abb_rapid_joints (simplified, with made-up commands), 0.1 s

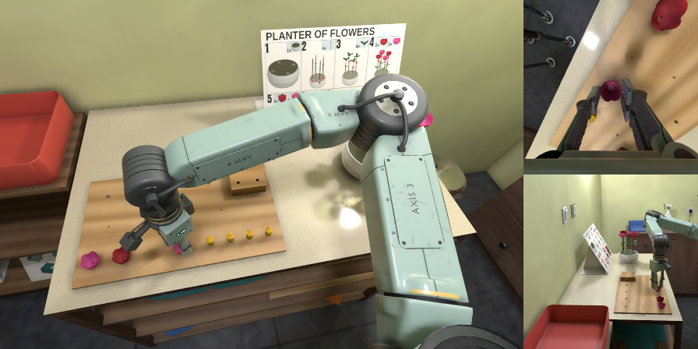R joints -1 105 -94 118 -78 80 -25, 441 372 46, 0 0 -100, 61 79 0, 34. Torso joints 617. Base. Camera 229 197 629, 59 3 -81, 13 -99 6
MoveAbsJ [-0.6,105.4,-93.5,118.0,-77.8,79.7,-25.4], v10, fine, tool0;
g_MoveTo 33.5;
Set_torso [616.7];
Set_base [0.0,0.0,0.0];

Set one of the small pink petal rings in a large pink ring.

g_MoveTo 26.3;
